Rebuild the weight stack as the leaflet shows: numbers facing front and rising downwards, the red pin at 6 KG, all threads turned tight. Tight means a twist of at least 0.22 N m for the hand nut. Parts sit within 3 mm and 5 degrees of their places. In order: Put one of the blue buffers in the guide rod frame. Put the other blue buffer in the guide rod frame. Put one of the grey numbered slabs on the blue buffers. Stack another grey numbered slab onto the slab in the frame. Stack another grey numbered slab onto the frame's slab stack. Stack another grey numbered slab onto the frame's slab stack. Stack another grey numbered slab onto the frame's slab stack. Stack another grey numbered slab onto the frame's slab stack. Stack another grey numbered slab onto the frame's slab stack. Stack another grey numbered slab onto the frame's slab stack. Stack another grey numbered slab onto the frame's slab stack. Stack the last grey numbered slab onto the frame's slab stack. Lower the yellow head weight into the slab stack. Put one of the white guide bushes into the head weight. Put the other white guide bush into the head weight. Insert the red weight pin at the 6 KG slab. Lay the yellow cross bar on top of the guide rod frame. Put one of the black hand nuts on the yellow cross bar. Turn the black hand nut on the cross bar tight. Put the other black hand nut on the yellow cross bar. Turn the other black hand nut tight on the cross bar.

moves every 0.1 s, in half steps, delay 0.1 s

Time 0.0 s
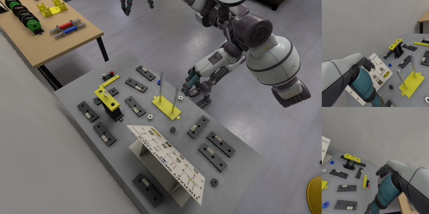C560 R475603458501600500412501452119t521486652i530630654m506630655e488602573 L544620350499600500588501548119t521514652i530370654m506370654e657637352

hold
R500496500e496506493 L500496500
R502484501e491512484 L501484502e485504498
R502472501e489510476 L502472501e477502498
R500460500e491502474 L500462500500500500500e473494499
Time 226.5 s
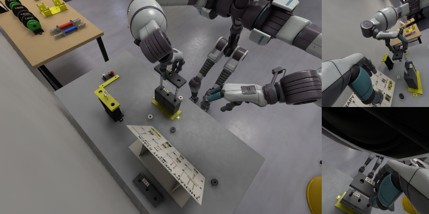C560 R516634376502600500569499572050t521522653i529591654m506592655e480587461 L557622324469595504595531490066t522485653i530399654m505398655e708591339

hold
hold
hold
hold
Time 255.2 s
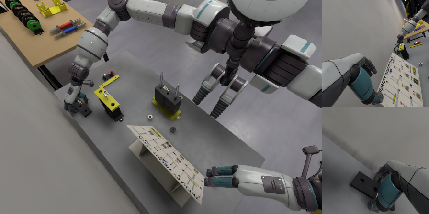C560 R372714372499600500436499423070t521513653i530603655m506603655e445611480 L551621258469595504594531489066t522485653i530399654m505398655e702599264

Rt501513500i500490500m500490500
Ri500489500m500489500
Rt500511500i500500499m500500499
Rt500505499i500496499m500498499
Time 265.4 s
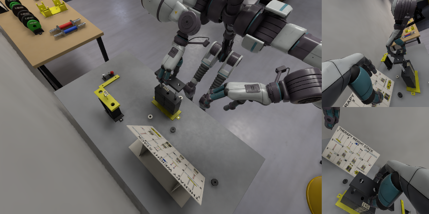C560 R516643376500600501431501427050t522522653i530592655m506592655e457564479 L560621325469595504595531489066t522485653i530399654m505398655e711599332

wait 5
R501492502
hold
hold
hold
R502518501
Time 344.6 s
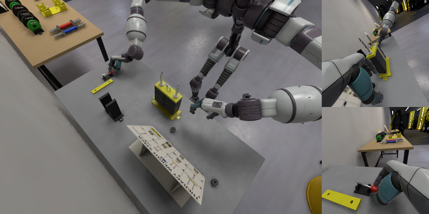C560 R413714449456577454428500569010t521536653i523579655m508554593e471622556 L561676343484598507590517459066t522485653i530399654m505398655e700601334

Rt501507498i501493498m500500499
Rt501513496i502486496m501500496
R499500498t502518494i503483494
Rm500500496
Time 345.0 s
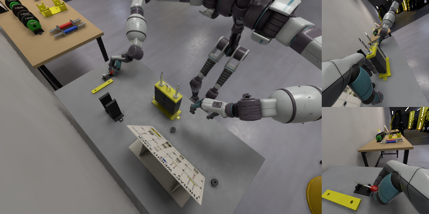C560 R413714449456577454428500569007t521538653i523577655m508554591e471622556 L561676343484598507590517459066t522485653i530399654m505398655e700601334

R500494500t502517495i503482494m500500496
R500486500m500500496
R500482500m500500496
R500484500
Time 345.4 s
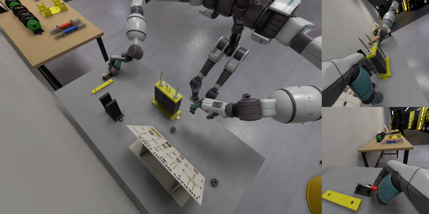C560 R413712449456577454428500569006t521539653i524576655m509554586e471622556 L561676343484598507590517459066t522485653i530399654m505398655e700601334

R500478500m500500496
R500470500
R501464502m500500497
R501464502m500501497e502486508
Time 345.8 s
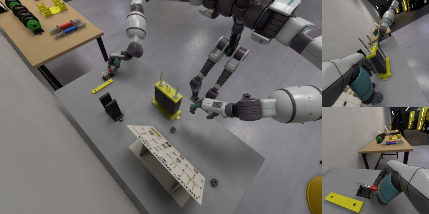C560 R413707449456577454428500569007t521539653i524576655m509554581e471620558 L561676343484598507590518459066t522485653i530399654m505398655e700601334

R500476500e500484506
Re499496498
hold
hold
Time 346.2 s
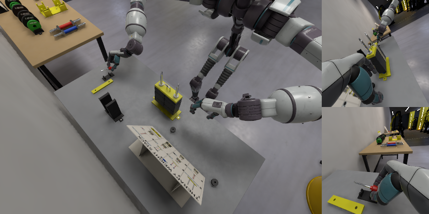C560 R413703449456577454428500569007t521539653i524576655m509555579e471618559 L561676343484598508590517459066t522485653i530399654m505398655e701602334

hold
hold
hold
R500498500
hold
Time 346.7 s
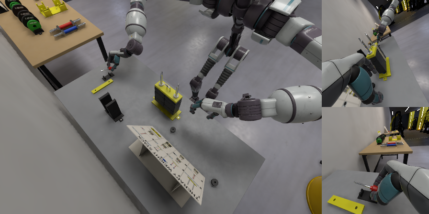C560 R413702449456577454428500569007t521539653i524576655m509555579e472618559 L561676343484598507590517459066t522485653i530399654m505398655e700601334

hold
hold
R514486490495498491500
R532474481488496480500
R558464471485496475500
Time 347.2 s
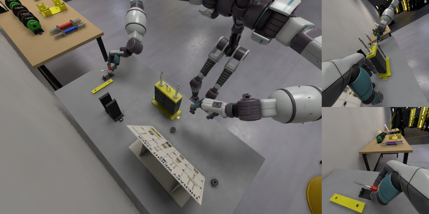C560 R415700448459577451427505569007t521539653i524576655m509555579e472618560 L561676343484598507590517459066t522485653i530399654m505398655e700601334

R582462467484496473500e504482515
R599462462484494471500e504480513
R608464461484494471500e503484512
R611468465486496473500
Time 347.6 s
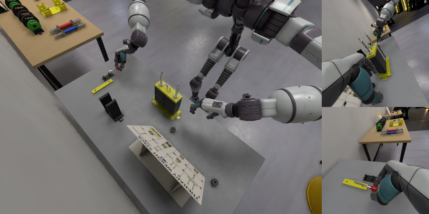C560 R434693440476577441429528564007t521539653i524576655m509555579e473614563 L561675343484598507590518459066t522485653i530399654m505398655e700601334

R614470468486496473500
R615472472486494473500
R614476476489494474500e501492502
R593484482490496480500e499492498
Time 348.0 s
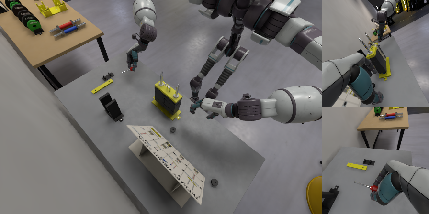C560 R459686434492573433434547559007t521539653i524576655m509555579e473613565 L561676343484598507590518459066t522485653i530399654m505398655e701602334

R569490487494496485500
R557494488494496487500
R555492489494496487500e501518502
R551492490495498489500e502542501
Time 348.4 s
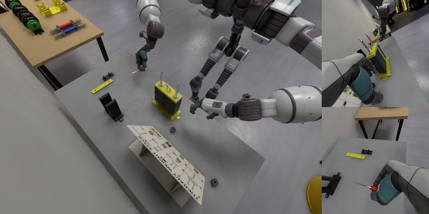C560 R475683430501570429438556555007t521539653i524576655m509555578e473612564 L561676343484598507590518459066t522485653i530399654m505398655e700601334

R552494492495498489500e505556503
R549496490495498491500e504558501
R549498490495498491500e507564496
R547496489495498491500e509568493
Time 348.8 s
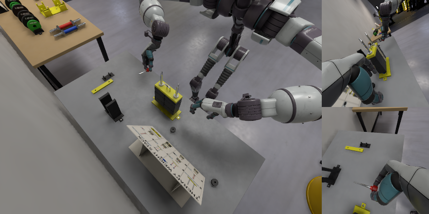C560 R486682428507568427442563552007t521539653i524576655m509555578e474623564 L561676343484598507590517459066t522485653i530399654m505398655e700601334

R549498488495498489500e510572493
R553498487495498489500e513580486
R554498485493498490500e517584481
R554500485493498491500e519586478
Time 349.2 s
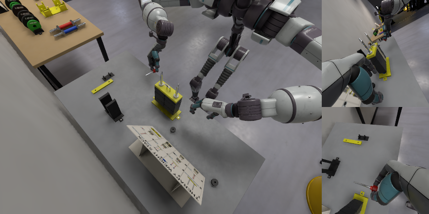C560 R497681426513564424447569549007t521539653i524576655m509555578e476639561 L561675343484598507590518459066t522485653i530399654m505398655e701601334

R559502481495498489500e524596468
R573506473494496485500e536622452
R586508465491496484500t504517495e552642435
R594518451491498482500e566648417
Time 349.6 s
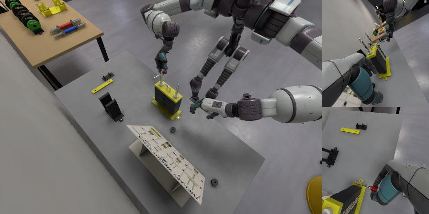C560 R512681422521559422453576545007t521539653i524576655m509555578e481660554 L561676343484598507590518459066t522485653i530399654m505398655e701601334

R596524436491498482500e575640404
R584534422491498482500e577622404
R567538419494498485500e565590415
R543534430495498489500e542552436
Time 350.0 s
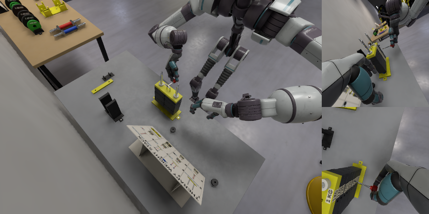C560 R531686407530551419463584539007t522539653i524576655m509555578e496689535 L561676343484598507590517459066t522485653i530399654m505398655e700601334

R525524449
R511514474497500497500
R504504491
hold
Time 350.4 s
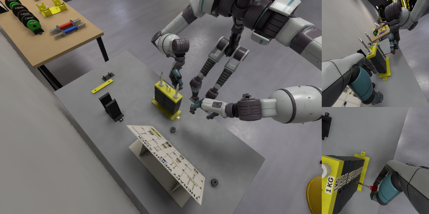C560 R536691398532547418467587537007t522539653i524576655m509555578e503697525 L561676343484598507590517459066t522485653i530399654m505398655e700601334

hold
hold
R495498495500494500500
R492496492502490499500
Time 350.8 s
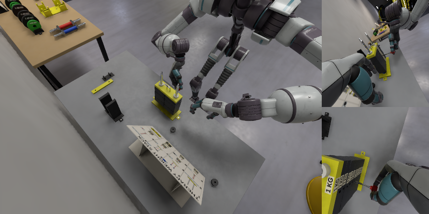C560 R536691398533547418466587537007t522539653i524576655m509555578e503697525 L561676343484598507590517459066t522485653i530399654m505398655e701601334

R489496491502492499500
R489500491
R494500493
hold
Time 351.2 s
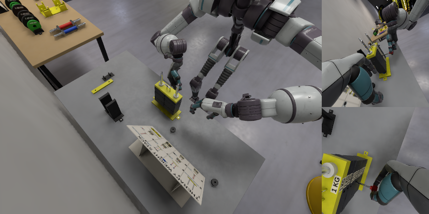C560 R534690396537548420465587536007t522539653i524576655m509555578e501696524 L561676343484598507590517459066t522485653i530399654m505398655e701601334

R500500500
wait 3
Rt502517495
R500502500
hold
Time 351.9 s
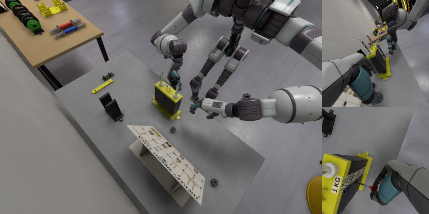C560 R534690396537548420465587536007t522539653i524576655m509555578e501696524 L561676343484598507590517459066t522485653i530399654m505398655e701601334

hold
hold
R489500489
R477500477
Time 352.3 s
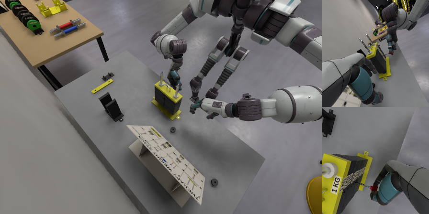C560 R534691396537548420465587536007t522539653i524576655m509555578e501696524 L561676343484598507590517459066t522485653i530399654m505398655e701601334

R473500472
R473498472
R474498474500502500500
R475500476e492490486
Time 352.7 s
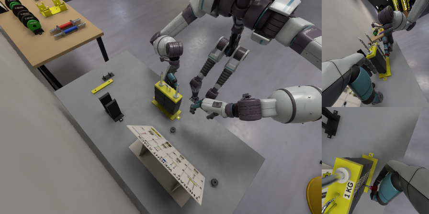C560 R528690390537548420465587536007t522539653i524576655m509555578e501695520 L561676343484598507590517459066t522485653i530399654m505398655e700601334

R478500479
R481498483
R489500491
R497500497
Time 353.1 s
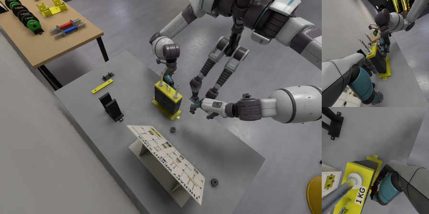C560 R524690386536548420465587536007t521539653i524576655m509555578e499693517 L561676343484598507590517459066t522485653i530399654m505398655e700601334

hold
hold
hold
Rt501509498i501491498
Rt501500500i500499500
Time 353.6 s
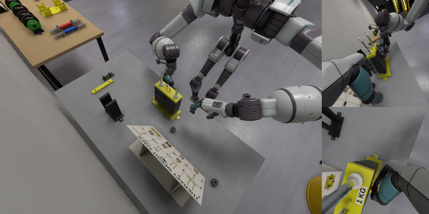C560 R524690386536548420465587536007t521539653i524576655m509555578e499693517 L561675343484598507590517459066t522485653i530399654m505398655e700601334

Rt500499500i500501500
hold
Rt500499500
Ri500501500
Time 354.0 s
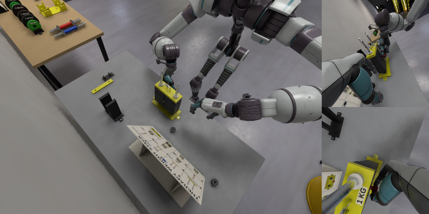C560 R523690386536548420465587536010t521537653i523578655m509555578e499693517 L561676343484598507590517459066t522485653i530399654m505398655e700601334

Rt500495500i499505500m500500501
Rt501491500i499510499m500500502
Rt501491500i499510499m500498509
Ri499506500m500498510
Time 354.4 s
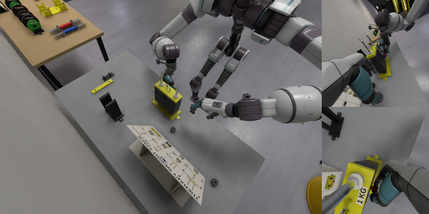C560 R523690385536548420465587536017t521532653i523583655m509555579e499693517 L561676343484598507590517459066t522485653i530399654m505398655e700601334

Rt500498500m500499509
Rm500501506
R495492512m500500503 L499488498501496502500
R486476531m500501502 L500464492501490504500
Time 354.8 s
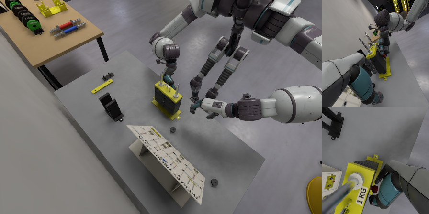C560 R523690385536548420465587536025t521526653i522590655m509553591e499693517 L561676343484598507590517459066t522485653i530399654m505398655e700601334

R477456550 L500438485502486506500
R474440561 L500416477502482508500e530482512
R476436555e484478525 L498402469503480510500e529476515
R484446538e476474517 L496394464503480510500e527474513
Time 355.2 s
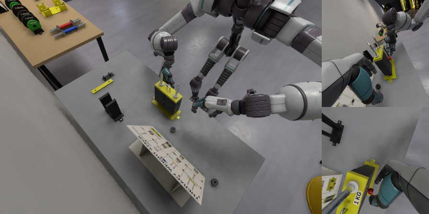C560 R519682395536548420465587536025t521526653i522590655m509554593e496689524 L560664340479598507592522468066t522485653i530399654m505398655e705599336

R491468521 L497396461504480507500e522476512
L497392459502480508500
R498496501 L495398462500484506500
L497408466500488506500
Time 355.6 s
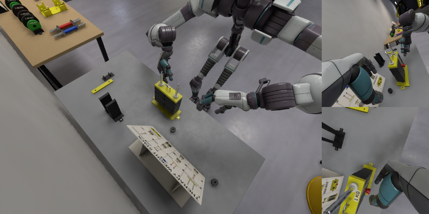C560 R517674401536548420465587536025t521526653i522590655m509554593e492686526 L560640332472596505594528483066t522485653i530399654m505398655e710594339

L496424470501492504500e499480502
L498446478e492480500
L496466487
L498488494
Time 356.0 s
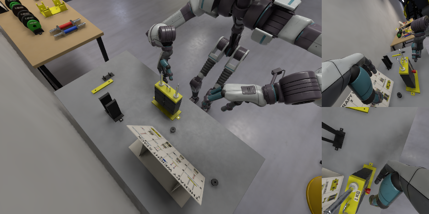C560 R517674401536548420465587536025t521526653i522590655m509554593e492686526 L559624326469595504594531489066t522485653i530399654m505398655e710590339

L499498498
hold
L500500500
Rt500499500i500502500
Rt500491502i499511502
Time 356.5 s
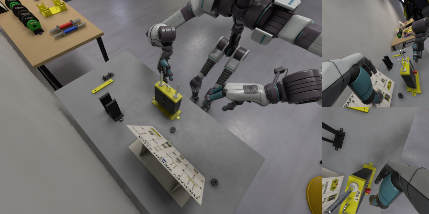C560 R517674400536548420465587536025t521526653i522590655m509554593e492686526 L559622325469595504594531489066t522485653i530399654m505398655e710590339

Rt500476502i499526501
Rt500466499i500529499
Rt501472497i501527496
Rt501482497
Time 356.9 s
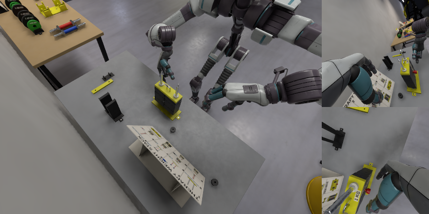C560 R517674400536548420465587536068t521498654i521618655m509554593e492686526 L559622325469595504594531489066t522485653i530399654m505398655e710590339

Rt500492498
hold
hold
hold
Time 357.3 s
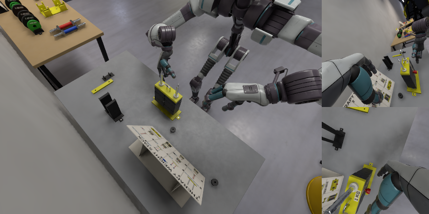C560 R517674401536548420465587536085t521487652i522629653m509554593e492686526 L559622325469595504594531489066t522485653i530399654m505398655e710590339

hold
hold
hold
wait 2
R486496510t500508502i499492502
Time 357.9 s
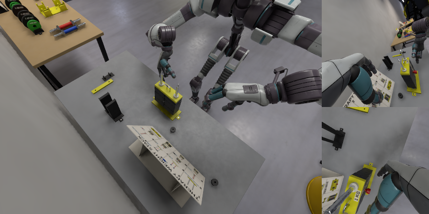C560 R517674401536548420465587536085t521486652i522630653m509554593e492686526 L559622325469595504594531489066t522485653i530399654m505398655e710590339

R469492521t500511502i499489502
R444496537t501513501i500487501
R422504547t500512500i500489500
R404510552507498502500t500510500i500490500
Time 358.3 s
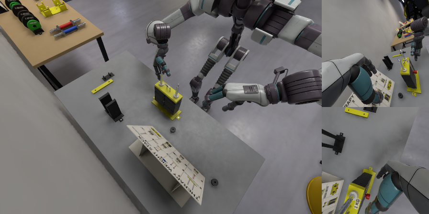C560 R508673406536548420465586536066t522499653i521616655m509554593e491684532 L559622325469595504594531489066t522485653i530399654m505398655e710590339

R394514551514498506500t500510500i500490500
R388514544519496509500t500509498i500489494
R386516538524496512500t501510492i502489488
R385516534527496513500t502511485i503491484e458424514
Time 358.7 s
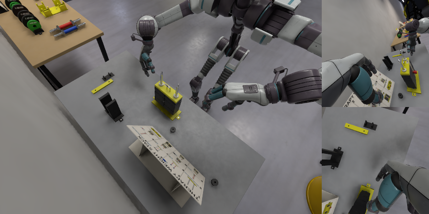C560 R485677417536558427460581544045t522512652i522601651m509554593e487675544 L559622325469595504594531489066t522485653i530399654m505398655e710590339

R386520530529496515500t502510483i502492487e457420508
R383520527530496517500t501505490i501497493e467440486
R383524520530496517500t500504494i500497497e475464470
R383524512530496519500t500504497i499502504e477470456
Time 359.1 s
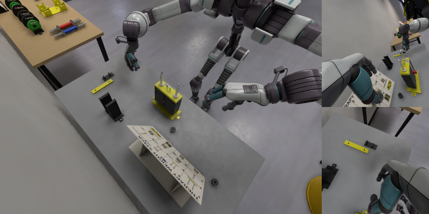C560 R459682423532575442451565557030t524523635i524592636m509554593e479661545 L559622325469595504594531489066t522485653i530399654m505398655e710589339

R384528508532496518500t501507497i500498502m500500498e479474448
R384528501533494520500t500500499i500498499m499500500e479474439
R387534496533494522500t500499500i500499497e481476433
R388538492534494524500t500502500i501497497m500500499e483476426
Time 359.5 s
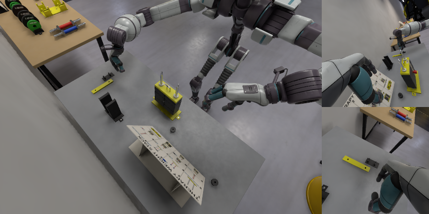C560 R434689426524589462441544567024t524528633i525590637m508554592e475655535 L559622325469595504595531489066t522485653i530399654m505398655e710589339

R390542485536494525500t500500501i500500499m500500501e489480418
R403548480537494527500e495484414
R419552477533494528500
R447550482527494523500t500499500
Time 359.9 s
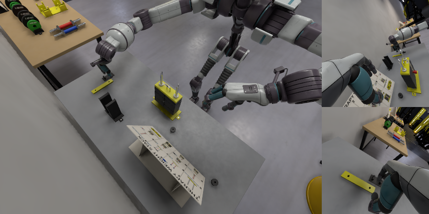C560 R411698424511599488432516572024t524527633i525590635m508554593e472650517 L559622325469595504594531489066t522485653i530399654m505398655e710589339

R473542487519496517500
R492524492510498512500
hold
R501502498
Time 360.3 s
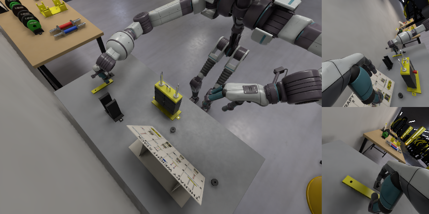C560 R404706423501600500430501571025t524527633i525590635m508554593e473651507 L559622325469595504594531489066t522485653i530399654m505398655e710589339

hold
R501502498501500502500
hold
hold
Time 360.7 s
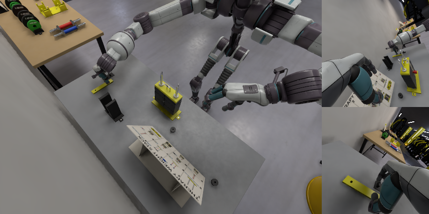C560 R405706423500600500430500571025t524527633i525590635m508554593e473651507 L559622325469595504594531489066t522485653i530399654m505398655e710589339

R500498500
hold
hold
R487514485
